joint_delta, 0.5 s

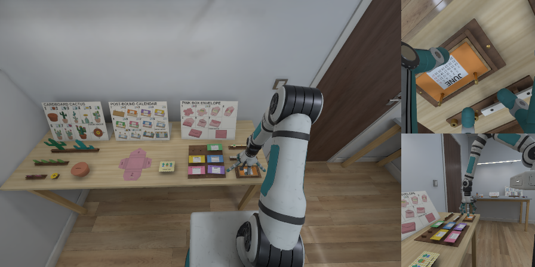R joints 14 44 116 -1 19 -12, 495 -111 65, 1 -1 -100, 100 -3 1, 78, tips 0 -47 147, 112 -36 130, 27 38 147, -28 38 147, -112 -36 130. Torso joints 797. Base. Camera 20 183 936, 66 -2 -75, -3 -100 0

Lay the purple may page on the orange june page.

R349491514507498676501t500500500i502499498m500500500r500500500l498499498 B500500500
